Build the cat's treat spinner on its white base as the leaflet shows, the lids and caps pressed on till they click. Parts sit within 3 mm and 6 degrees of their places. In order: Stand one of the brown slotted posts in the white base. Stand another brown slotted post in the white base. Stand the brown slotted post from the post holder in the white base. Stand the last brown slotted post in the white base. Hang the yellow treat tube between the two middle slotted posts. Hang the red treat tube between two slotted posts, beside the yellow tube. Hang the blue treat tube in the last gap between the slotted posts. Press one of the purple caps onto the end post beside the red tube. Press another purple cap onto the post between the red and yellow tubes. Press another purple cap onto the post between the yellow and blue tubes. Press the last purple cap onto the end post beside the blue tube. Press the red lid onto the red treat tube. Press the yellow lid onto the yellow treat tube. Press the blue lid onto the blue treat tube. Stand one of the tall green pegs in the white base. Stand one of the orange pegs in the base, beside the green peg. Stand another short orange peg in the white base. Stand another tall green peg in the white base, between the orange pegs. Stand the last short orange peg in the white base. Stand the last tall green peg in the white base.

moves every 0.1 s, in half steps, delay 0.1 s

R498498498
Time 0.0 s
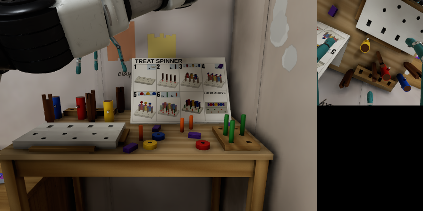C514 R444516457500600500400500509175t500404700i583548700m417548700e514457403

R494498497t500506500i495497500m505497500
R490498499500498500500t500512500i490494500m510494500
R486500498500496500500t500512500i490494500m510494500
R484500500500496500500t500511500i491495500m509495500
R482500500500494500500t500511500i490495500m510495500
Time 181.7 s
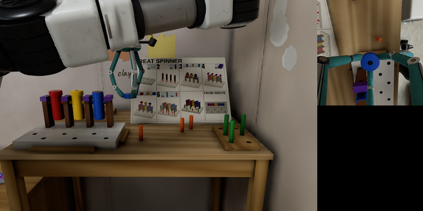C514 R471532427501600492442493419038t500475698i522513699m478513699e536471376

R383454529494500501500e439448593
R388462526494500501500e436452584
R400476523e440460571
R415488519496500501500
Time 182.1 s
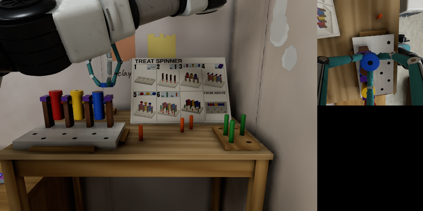C514 R451526432501599487442490419038t500475698i522513699m478513699e524461392

R440502512
R463514507
R484514502500500502500
R494508499
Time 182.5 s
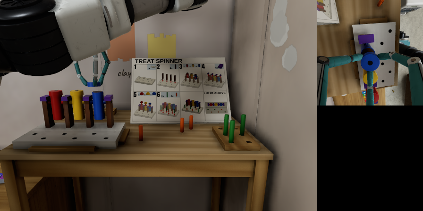C514 R443527435500599486442489419038t500475698i522513699m478513699e519460399

hold
hold
hold
R510502501498500500500
R522508505
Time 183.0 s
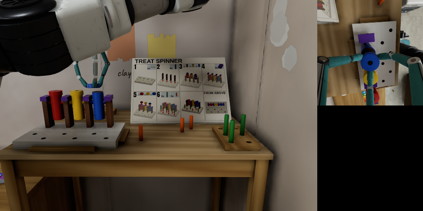C514 R443528435500599486442488419038t500475698i522513699m478513699e519461398

R520510505
R510510501498500500500i471485489m529486489
R500508498
R496508497
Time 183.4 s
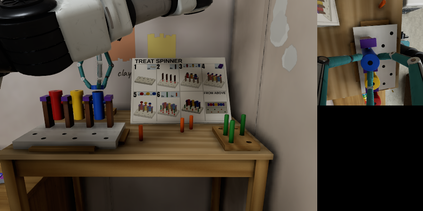C514 R447530435499599485442487419038t500475698i522513699m478513699e521462398

R497504496
R497502492502500500500
R498500488512500500500
R498500486522500499500
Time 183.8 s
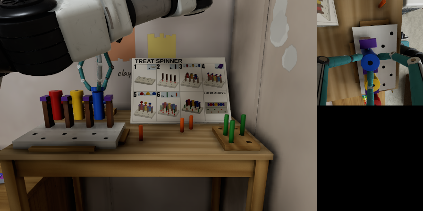C514 R446531435499599484442487419038t500475698i522513699m479513699e521463398

R498500488524500499500
R497502490518500500500
R497504496
hold
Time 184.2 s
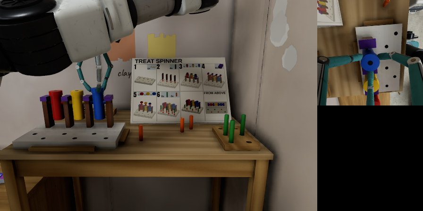C514 R446532434500600497442497418038t500475698i522513699m479513699e524462393

hold
Rt500517496i471486489
hold
hold
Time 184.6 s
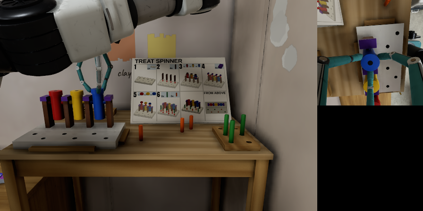C514 R446532434499600498442498418038t500475698i522513699m479513699e524463393

R498504500
R498510502
R498516502
R498516502
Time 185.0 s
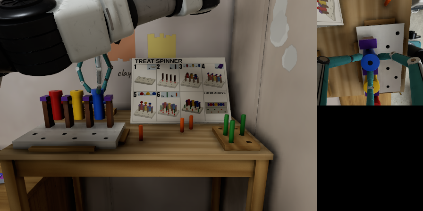C514 R446533434499600498442498418038t500475698i522513699m478513699e525463393

R498514500
R498516498
hold
R498512498
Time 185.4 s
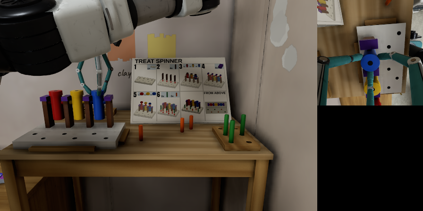C514 R446534434499600499442498418037t500475698i522513698m479513698e525464394

R498506498
R498498498
R498498498
hold
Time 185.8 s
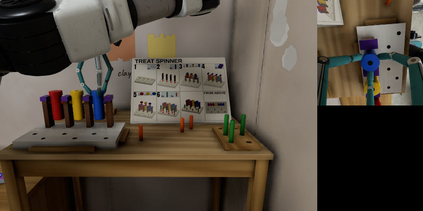C514 R446534434499600498442498418038t500475698i522513699m479513698e525464394

hold
R498496498t500509498i485493496m515493496
R498494498t500501500i500500501m500500501
Rt500499500i501500500m499500500
R496492497t500498500i501500500m499500500
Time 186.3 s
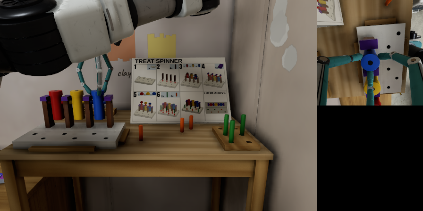C514 R446534434499600498442498418041t500474699i524514700m477514699e525464393

R496490497t500498500i501500499m499500499
R496486497t500498500i502501500m498501500e501490492
R498480498t500494500i506504500m494504500e499488492
R498470498e501490492
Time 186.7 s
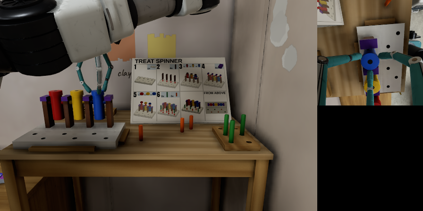C514 R446532434499600498442498418045t500471699i525514699m475514699e524463393

R498466498t500495500
R498468500t500498501m498501500
R498478500
hold
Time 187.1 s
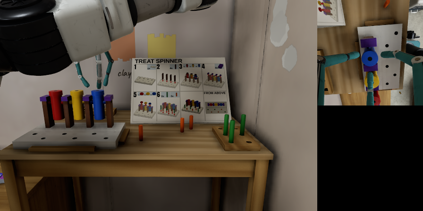C514 R447527434499600498442498418057t500465699i530518699m470518699e524460393

hold
hold
R511492491502500498500t500503500i498499500m501499500
R530486486t500508500i493496500m506496500
R555486477504500499500t500512500i490494500m509494500
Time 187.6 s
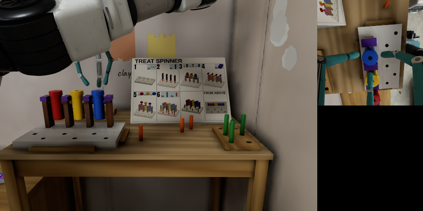C514 R448526434500600499442499418055t500467700i529517699m470517699e525460390

R576492472504500497500t500511500i490494500m509494500
R597498466504500497500t500505500i496498500m503498500
R610502462505500495500t500503500i497498500m503498500e562548397
R618506459505500495500t500503499i497498499m503499499e559558389
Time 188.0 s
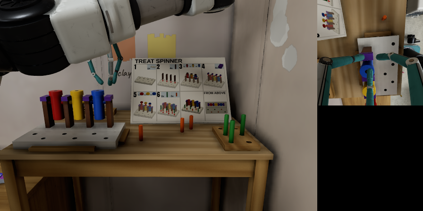C514 R460525430501600501442501418032t500479700i519511699m479511699e532465381

R621510457505500495500t500510497i488493496m512493497e554566384
R623512458505500495500t500499500i500500501m502499500e546572381
R623514456505500495500t500504499i494497499m506497499
R621514455505500493500t500495502i506503503m495503503
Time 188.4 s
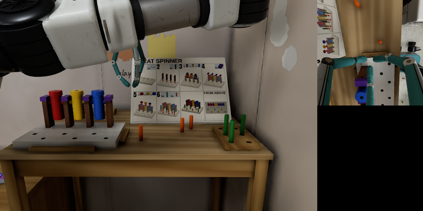C514 R485527423503600505442506418020t500483698i514508698m486508698e543479355

R621516457507500493500t500497501i504502501m497502502
R621518457
R621518457507500495500i502501500
R623520458505500495500
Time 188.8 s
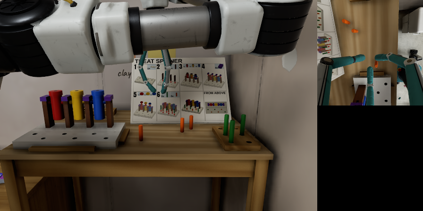C514 R505530416505599509443510419027t500480699i517510700m483510700e546490341

R623520458505500493500e488576408
R621524457505500493500e483562415
R618524459507500493500e479542415
R614526461507502495500e477516412
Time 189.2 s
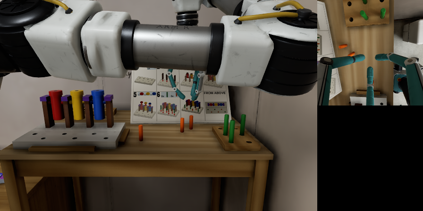C514 R530535408508599513443515419028t500480699i518510699m483510700e543504321

R610526460507502495500e475498412
R596526464505500495500e478484424
R578524472505500495500e482486439
R553526481503500494500
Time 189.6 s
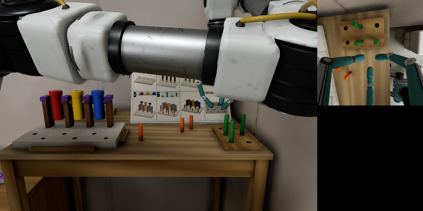C514 R548539403510598516443518420028t500480699i518510699m483510700e540503310

R532526488
R513516494
hold
hold
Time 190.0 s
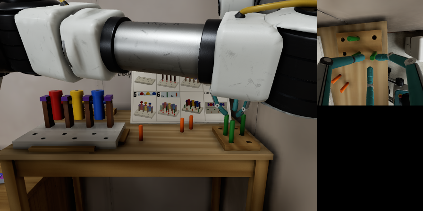C514 R556544400512598517444521420028t500480699i518510699m483510700e538503304

hold
hold
hold
R496496499
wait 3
R498514498
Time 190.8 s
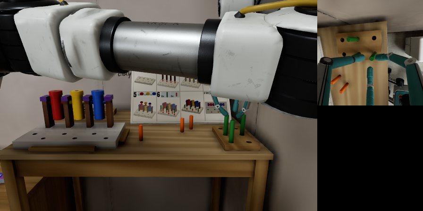C514 R556544400512598517444521420028t500480699i518510699m483510700e538503304

R498530498
R498542498
R498540498502500500500
R498532498
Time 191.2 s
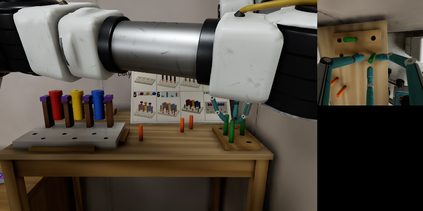C514 R556551400512598517444521420028t500480699i518510699m483510700e537503302

R498522498
hold
hold
hold
